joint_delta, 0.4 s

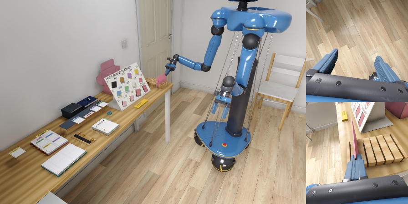R joints 47 5 101 57 -91 108, 501 -391 100, 70 47 -53, 56 -83 0, 2. L joints 34 4 125 0 -102 149, 444 457 142, 39 25 -89, 10 -97 -23, 94. Torso joints 642. Base. Camera 1160 1413 919, -23 -83 -51, -95 29 -4

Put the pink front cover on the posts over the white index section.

R500504522500486522498
